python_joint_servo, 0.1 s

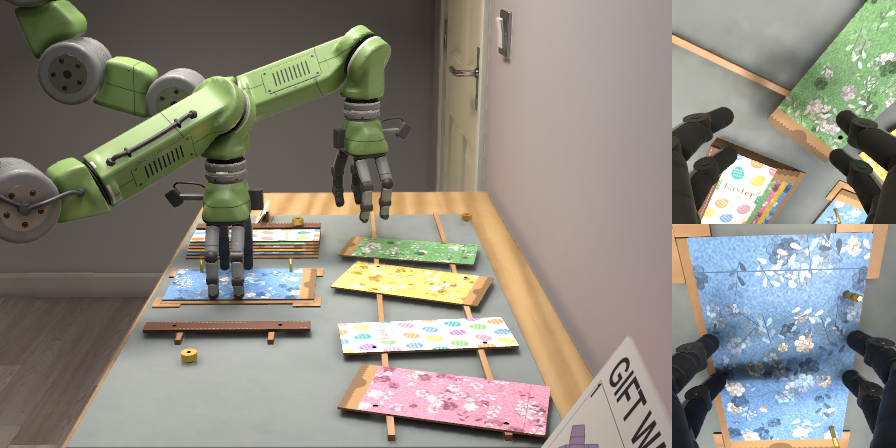R joints -33 -15 50 78 119 148 62, 400 6 831, 0 0 -100, 0 100 0, 102, tips 18 -60 147, 18 59 147, -18 59 147, -18 -60 147. L joints 0 19 42 49 124 142 -121, 600 198 884, 0 0 -100, 41 -91 0, 82, tips 18 49 147, 18 -48 147, -18 -48 147, -18 48 147. Torso joints 689. Base. Camera 575 -1206 1289, -1 95 -30, 100 1 -1
right.servo_j([-0.570, -0.267, 0.880, 1.363, 2.083, 2.590, 1.088])
right.gripper.move(0.102)
right.move_thumb(0.018, -0.060, 0.147)
right.move_index(0.018, 0.059, 0.147)
right.move_middle(-0.018, 0.059, 0.147)
right.move_ring(-0.018, -0.060, 0.147)
left.servo_j([0.000, 0.335, 0.729, 0.856, 2.169, 2.483, -2.119])
left.gripper.move(0.082)
left.move_thumb(0.018, 0.049, 0.147)
left.move_index(0.018, -0.048, 0.147)
left.move_middle(-0.018, -0.048, 0.147)
left.move_ring(-0.018, 0.048, 0.147)
torso.move(0.689)
base.move(0.000, 0.000, 0.000)

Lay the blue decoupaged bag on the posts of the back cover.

right.servo_j([-0.571, -0.273, 0.892, 1.360, 2.073, 2.600, 1.080])
right.gripper.move(0.115)
right.move_thumb(0.018, -0.066, 0.146)
right.move_index(0.018, 0.066, 0.146)
right.move_middle(-0.018, 0.066, 0.146)
right.move_ring(-0.018, -0.064, 0.146)
left.move_index(0.018, -0.049, 0.147)
left.move_middle(-0.018, -0.049, 0.147)
left.move_ring(-0.018, 0.049, 0.147)
